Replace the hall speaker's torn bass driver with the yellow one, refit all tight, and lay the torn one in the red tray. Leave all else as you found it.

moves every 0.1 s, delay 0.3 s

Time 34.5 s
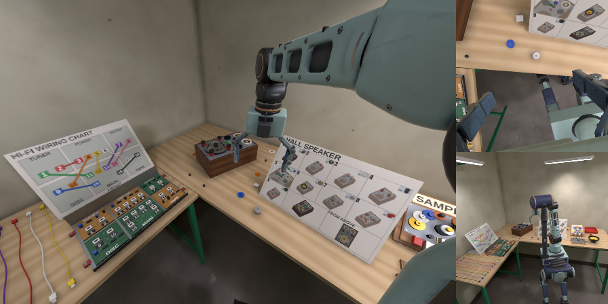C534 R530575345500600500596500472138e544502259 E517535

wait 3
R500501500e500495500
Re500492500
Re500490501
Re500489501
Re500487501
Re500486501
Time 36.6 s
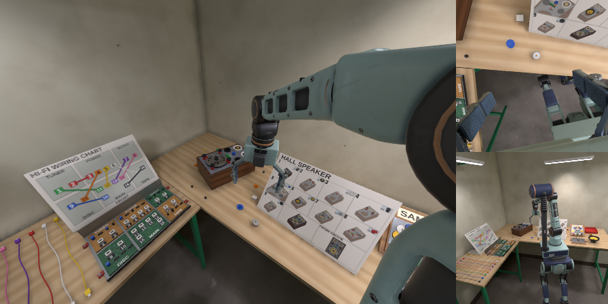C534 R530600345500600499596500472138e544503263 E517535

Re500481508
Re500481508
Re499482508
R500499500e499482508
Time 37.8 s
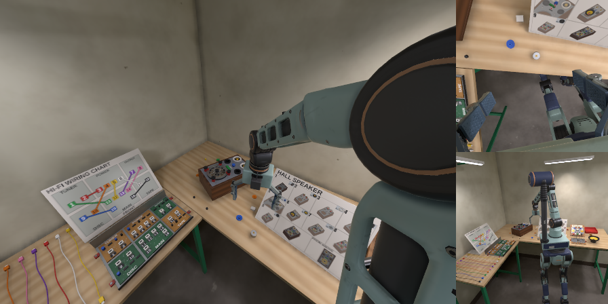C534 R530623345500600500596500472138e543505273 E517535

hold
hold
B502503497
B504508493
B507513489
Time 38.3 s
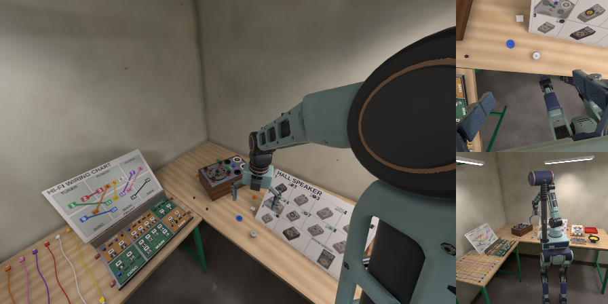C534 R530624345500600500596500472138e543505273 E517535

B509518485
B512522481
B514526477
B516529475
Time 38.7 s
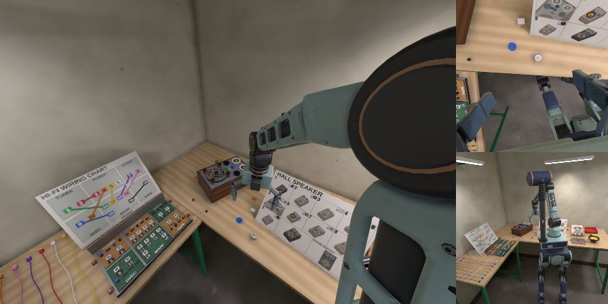C534 R530624345500600500596500472138e543505273 E517535

B517532472
B518534471
B519535470
B521536468
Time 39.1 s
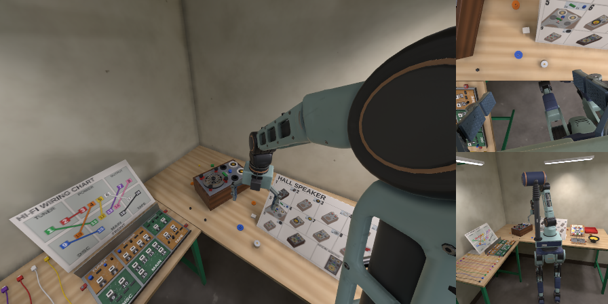C534 R530624345500600500596500472138e542505273 E517535

B521536468
B519536469
B518535470
B518532472
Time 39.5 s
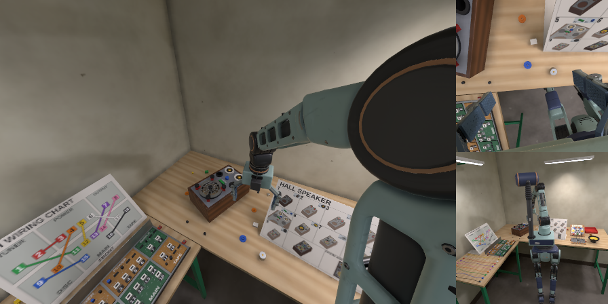C534 R530624345500600500596500472138e544505272 E517535

B517529474
B514527477
B512524480
B510519483
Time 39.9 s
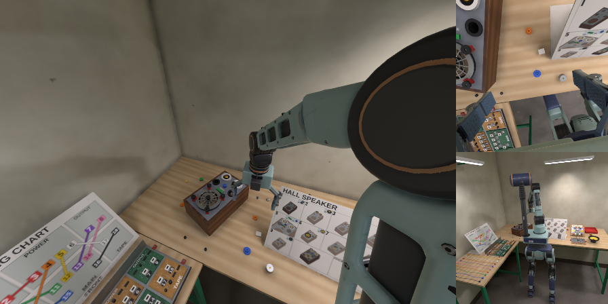C534 R530624345500600500596500472138e544505272 E517535

B508514487
B505510492
B503505496
hold
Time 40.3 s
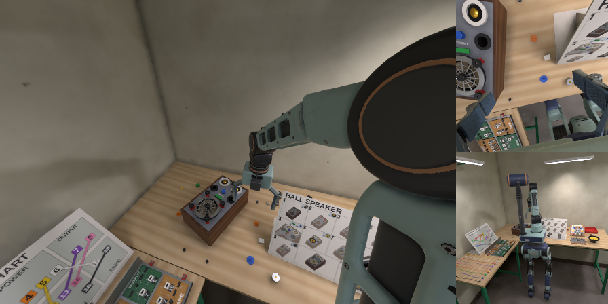C534 R530624345500600500596500472138e543505273 E517535

hold
hold
hold
hold
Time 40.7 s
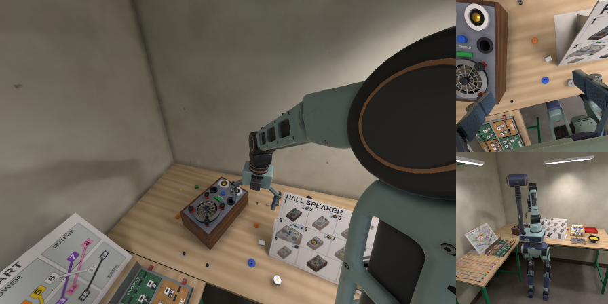C534 R530624345500600500596500472138e542505273 E517535

R499500500500500500460
R490503502500500500460
R480505505500502500460
R470508508500514500460
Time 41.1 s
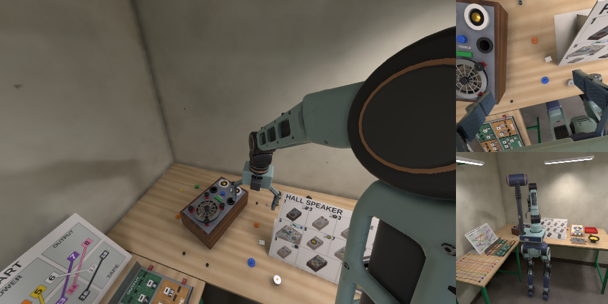C534 R530624345500600500596500472138e543505273 E517535

R462510509500528500460
R456511511500538500460
R452512512500545501460
R451513512501547501463
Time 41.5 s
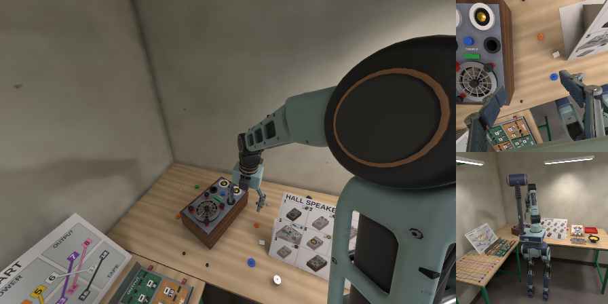C534 R520626347500600500591500459095e540507277 E517535

R451513511501547500500
R451513511501547500500
R451513512501547501500
R451512512501547501500
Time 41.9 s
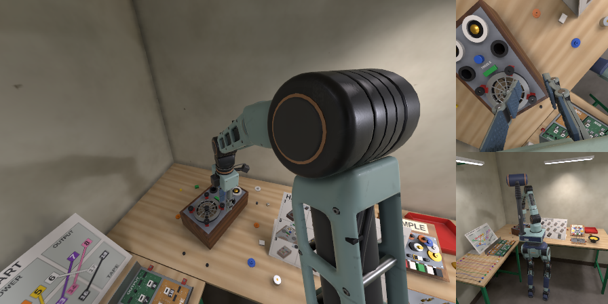C534 R499632352500600500546499411037e530512285 E517535

R453512511500546501500
R456511510500542501500
R462510509501537500500
R468508508501531500500
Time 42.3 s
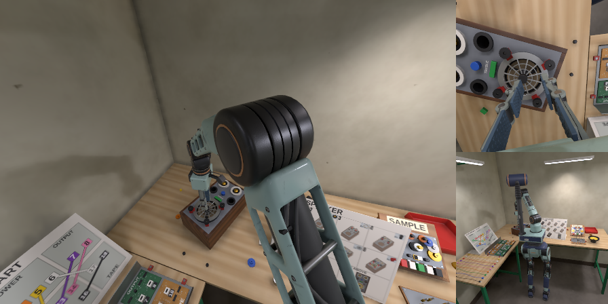C534 R478637357500600500478500403036e515520291 E517535

R475507506501524501500
R488504504501513501500
R496501501
hold
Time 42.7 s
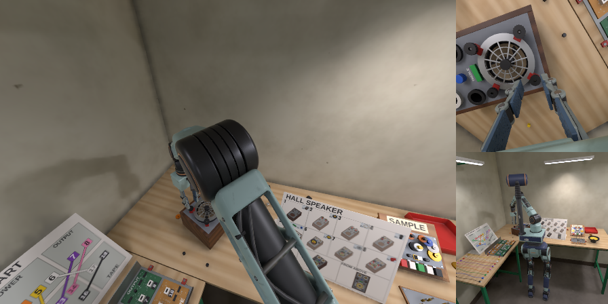C534 R462641361501600500432500427036e501529294 E517535

hold
R501506500500500500500
R501513500
R501518500
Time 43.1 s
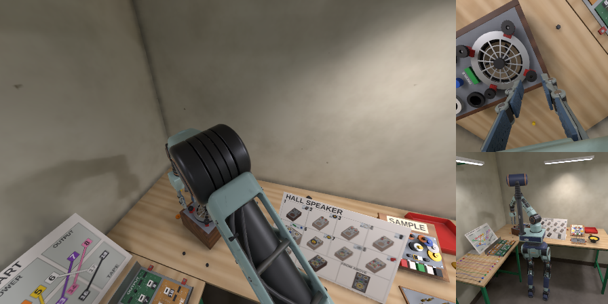C534 R460642361500600500427500432036e499531294 E517535

R500519500
R500517500
R500512500
R500506500
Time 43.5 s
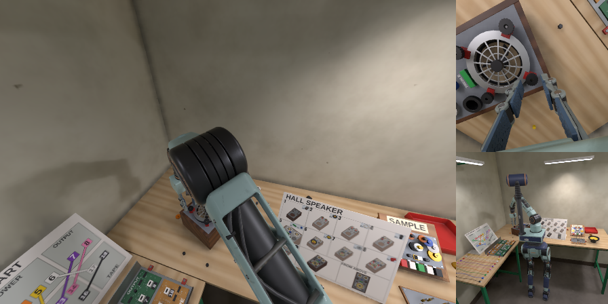C534 R460648361500600500427500432036e498533295 E517535

hold
hold
R500500500
R500500500500500500477
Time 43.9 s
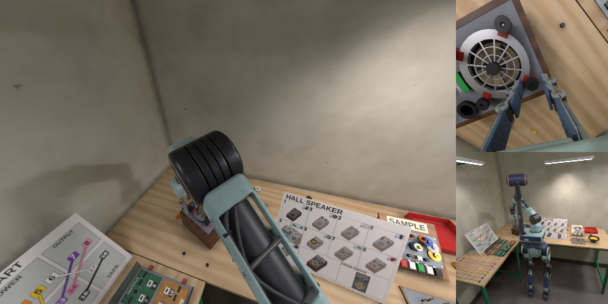C534 R460652361500600500427500432036e497535297 E517535

hold
hold
hold
hold
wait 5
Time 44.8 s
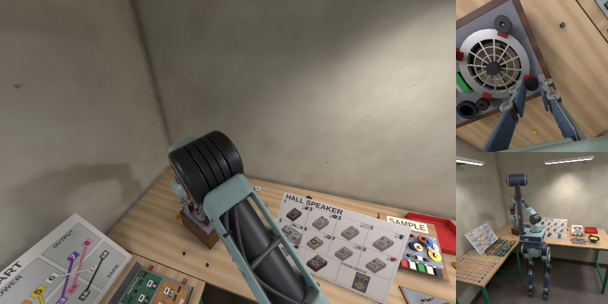C534 R460652361500600500427500432025e497535297 E517535

R500500500500496500500
R500500500500477500500
R500500500500457500500
R500500500500448500500
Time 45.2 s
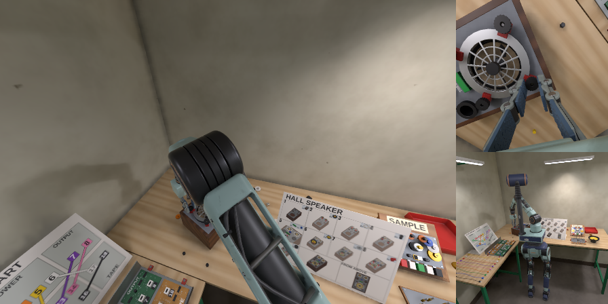C534 R460652361500600500427500432023e497535297 E517535

R500500500500446500500
R500500500500445500500
R500500500500445500500
R500500500500446500500
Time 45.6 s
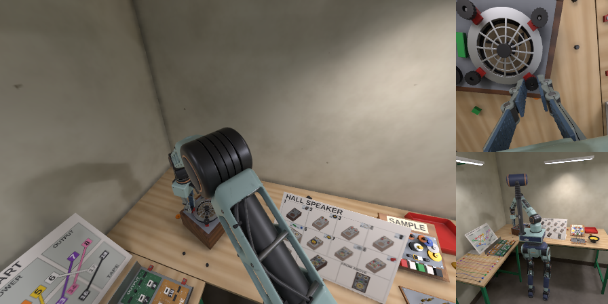C534 R460652361500600500481500402023e500535299 E517535

R500500500500447500500
R500500500500446500500
R500500500500445500500
R500500500500446500500
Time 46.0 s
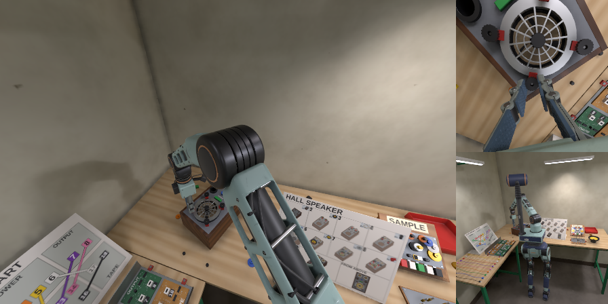C534 R460652361500600500558500419023e506535303 E517535

R500500500500447500500
R500500500500446500500e515505512
R500501500500447500500
R500501500500447500500
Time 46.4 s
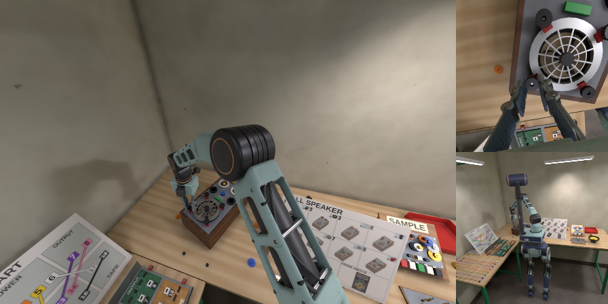C534 R460652361500600500599500487023e511535307 E517535

R500501500500446499500
R500501500500446499500
R500501500500446500500
R500501500500445500500
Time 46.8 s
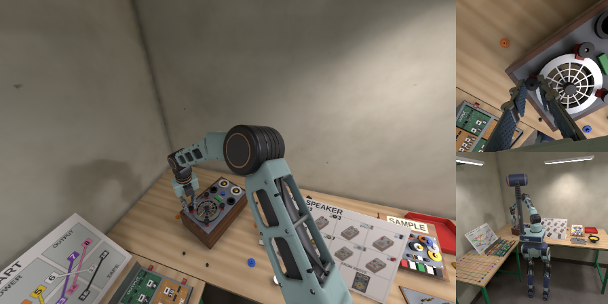C534 R460652361500600500578500563023e517537312 E517535

R500501500500446500500
R500501500500446500500e514509510
R500501499500447500500
R500501499500447500500
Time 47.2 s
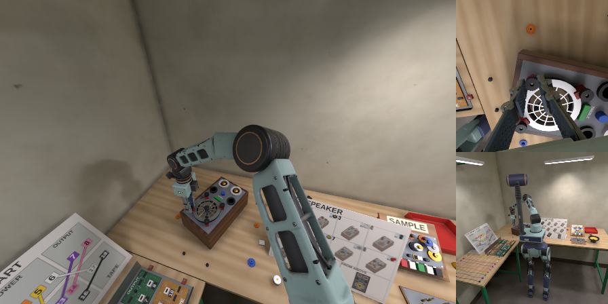C534 R460652361500600500507500600022e522540316 E517535

R500501499500446500500
R500501499500446500500
R500501499500446500500
R500501499500447500500e512513510
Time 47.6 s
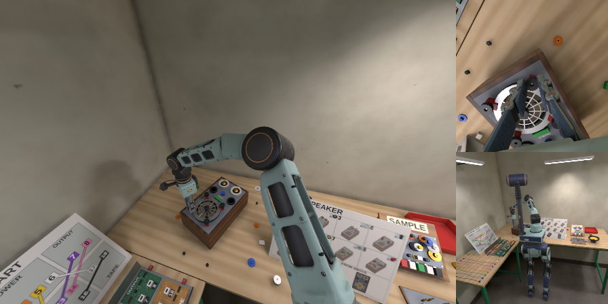C534 R460652361500600500433500574022e527544320 E517535

R500501499499446500500
R500501499499446500500
R500501499499446500500
R500502499499446500500
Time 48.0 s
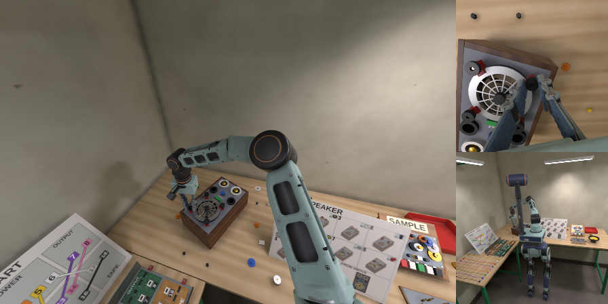C534 R460652361500600501401500512022e532548324 E517535

R500502499500450500500
R500502499500468500500
hold
hold
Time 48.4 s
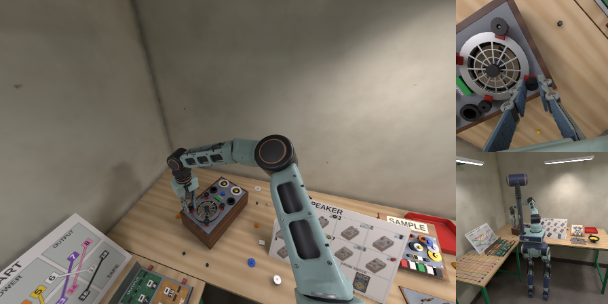C534 R459652361500600500423500436022e535553327 E517535

hold
R500502499499500500510
hold
hold
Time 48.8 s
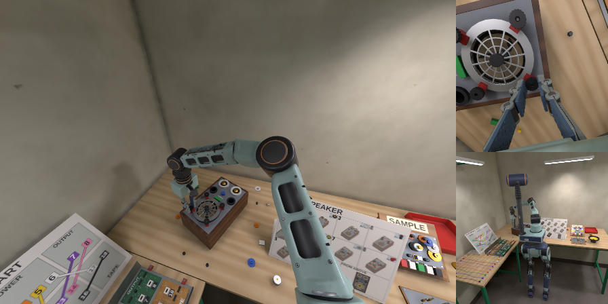C534 R459651361500600500444500417022e537555328 E517535

hold
R500500500501513500500
R500500500501534500500e496494497
R499499500500549500500
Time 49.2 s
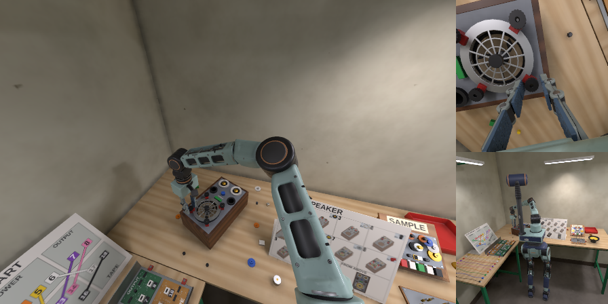C534 R460652361500600500444499417033e537555328 E517535

R500499500500553500500
R500499500500554500500
R500500500500554500500
R500500501500554500500
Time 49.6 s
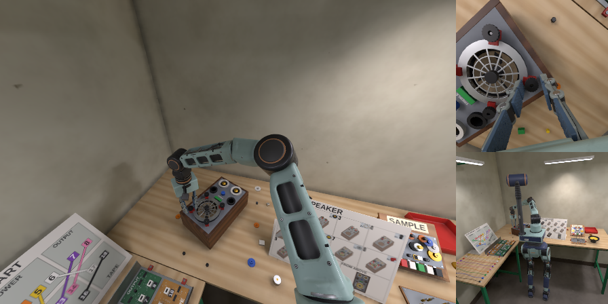C534 R459652361500600500415500448033e535553327 E517535

R500500501500553500500
R500499500500554500500e492491494
R500500500500554500500
R501500500500553500500
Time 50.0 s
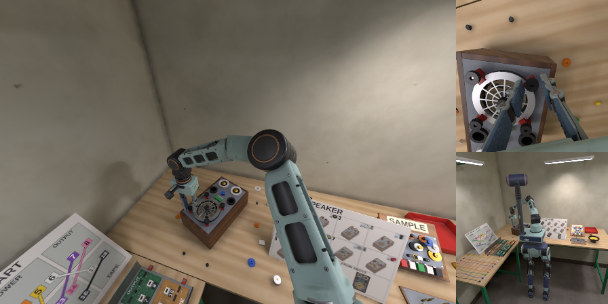C534 R459652361500600500407500536033e531547323 E517535

R500500500500553500500
R500499500500554500500
R500499500500553500500
R500500500500553500500
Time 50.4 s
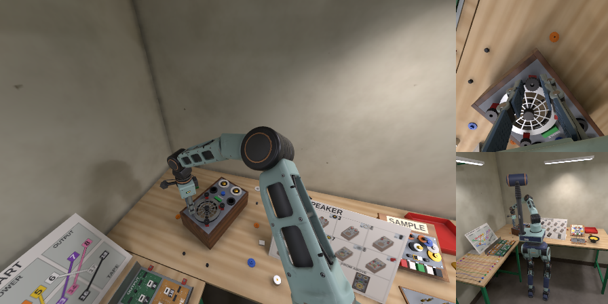C534 R460652361500600500462500593033e527543320 E517535

R500500500500554500500
R500500500500554500500
R500500500500554500500
R500500500500554500500e490496492
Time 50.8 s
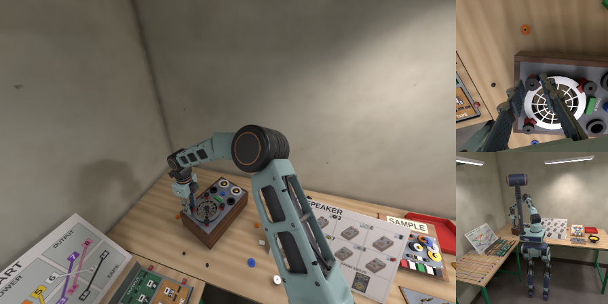C534 R460652361500600500541500591033e522540316 E517535

R499499500500554500500
R500500500500553500500
R500500500500554500500
R500500500500554500500
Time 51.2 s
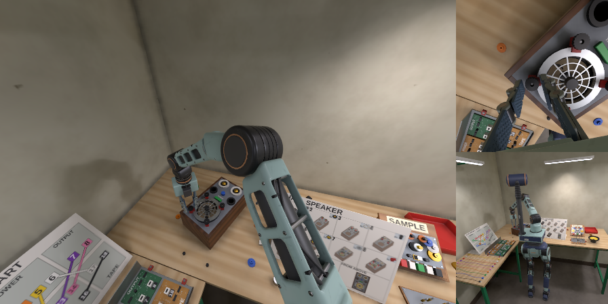C534 R460652361500600500595500532033e516537311 E517535

R500499500500553500500
R500500500500553500500
R500500500500553500500
R500500500500553500500
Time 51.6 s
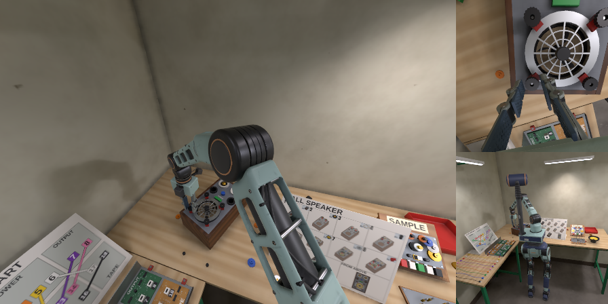C534 R460652361500600500588500453033e511535307 E517535

R500500500500553500500
R500500500500554500500
R500500500500553500500
R500500500500554500500
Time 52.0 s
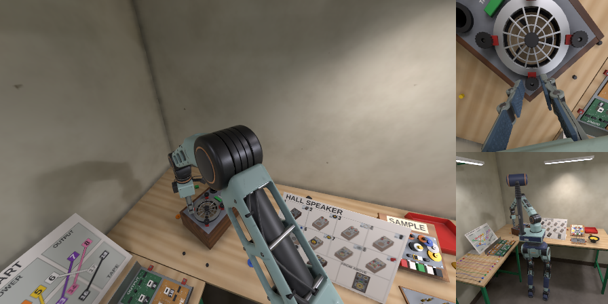C534 R460652361500600500537500407033e505535303 E517535

R500501500500554500500
R500500500500541500500
R500500500500520500500
R500500500500505500500
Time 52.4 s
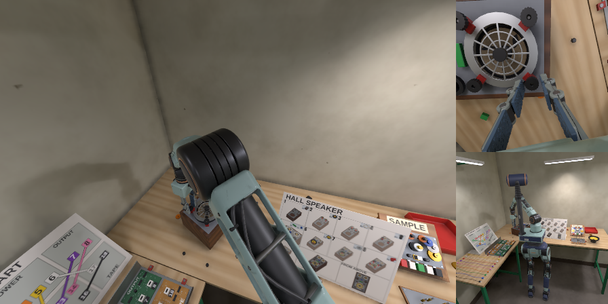C534 R460652361500600500449499414033e499535299 E517535

hold
hold
R500500500500499500480
hold
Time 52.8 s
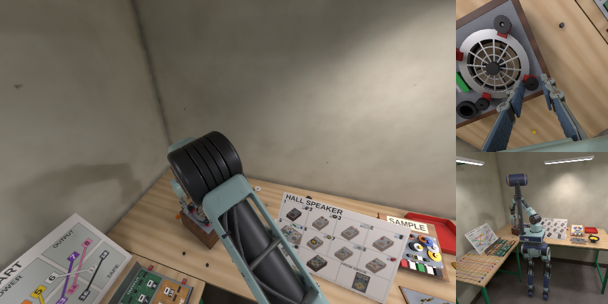C534 R460652361500600500427499432033e496535297 E517535

hold
hold
hold
hold
R500499500500488500500
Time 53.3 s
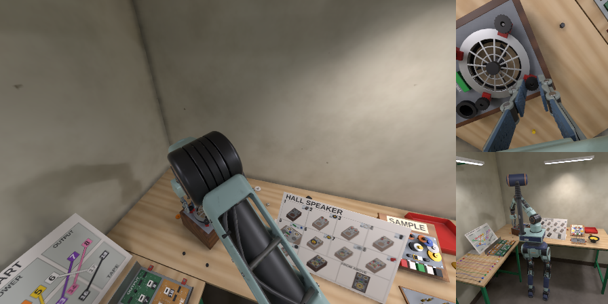C534 R460652361500600500427499432023e496535297 E517535

R500499500501467500500
R500499500501452500500
R500500500500446499500
R500500500500446499500
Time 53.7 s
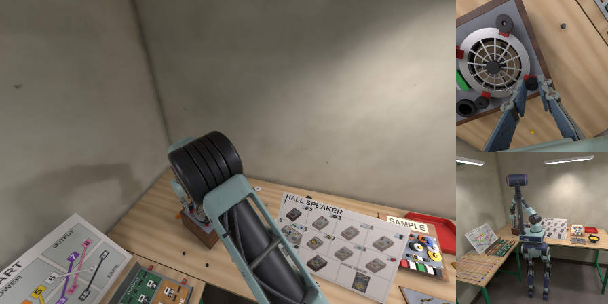C534 R460652361500600500432499427023e497535297 E517535

R500500500500446500500
R500500500500447500500
R500500500500446500500
R500500500500446500500
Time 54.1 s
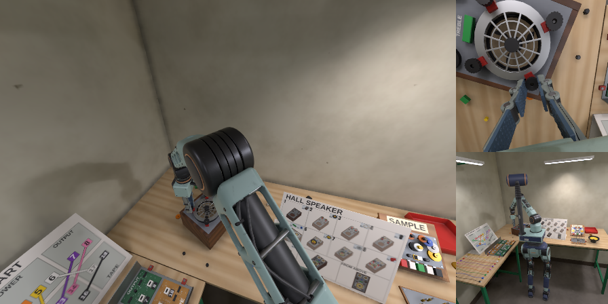C534 R460652361500600500502500400023e502535301 E517535

R500500500500446500500
R500500501500446500500
R500500501500446500500
R500500501500446500500
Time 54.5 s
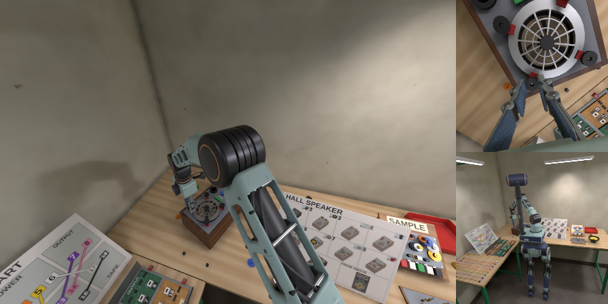C534 R460652361500600500574500433023e507535305 E517535

R500500501500446500500
R500500501500447500500
R500500501500446500500e515506512
R500500501500446500500
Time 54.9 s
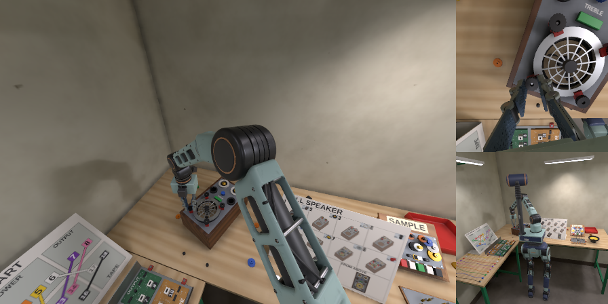C534 R460652361500600500600500508023e513536309 E517535

R500500501500446500500
R500500500500447499500
R500500500500445499500
R500500500500446500500
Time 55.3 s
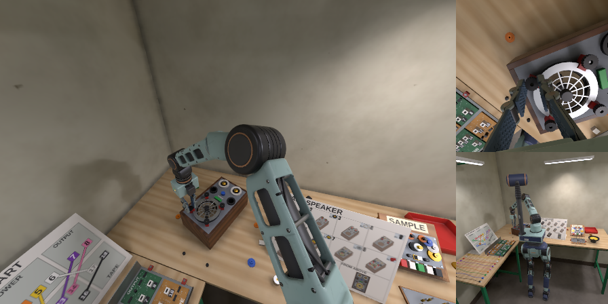C534 R460652361500600500563500578023e519538313 E517535

R500501500500447500500
R500501500500446500500
R500501500500446500500e513511510
R500501500500447500500
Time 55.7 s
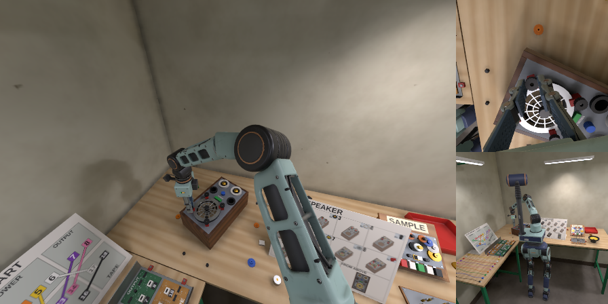C534 R460652361500600500487500599023e524541317 E517535

R500501500500447500500
R500501500500446500500
R500501500500446500500
R500501499499446500500
